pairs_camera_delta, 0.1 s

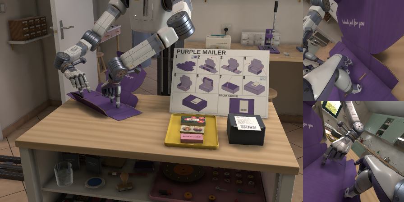R -312 -41 1493, 35 94 0, 50 -19 -84, 62, tips 15 -5 124, 15 99 126, 6 44 75, -10 40 66, -22 39 60. L -175 9 1503, 1 94 34, 44 30 -85, 43, tips 15 -9 124, 16 -90 125, 6 -43 73, -10 -41 64, -21 -39 59. Base. Camera 541, -1 -94 -34

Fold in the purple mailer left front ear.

R: position x=+0 y=+2 z=+0 rotation rx=+0.1 ry=+0.0 rz=-0.1 grip=+1 thumb thumb_x=+0 thumb_y=+0 thumb_z=-1 middle middle_x=+0 middle_y=+0 middle_z=+0 ring ring_x=+0 ring_y=+0 ring_z=+0 little little_x=+0 little_y=+0 little_z=+0 | L: position x=+3 y=+14 z=+2 rotation rx=-0.5 ry=+0.0 rz=-0.6 grip=+6 thumb thumb_x=+0 thumb_y=+5 thumb_z=+0 index index_x=-1 index_y=+0 index_z=+0 middle middle_x=+0 middle_y=+0 middle_z=+0 ring ring_x=+0 ring_y=+0 ring_z=-1 little little_x=+0 little_y=+0 little_z=+0 | base forward=+0 left=+0 turn_left=+0.0
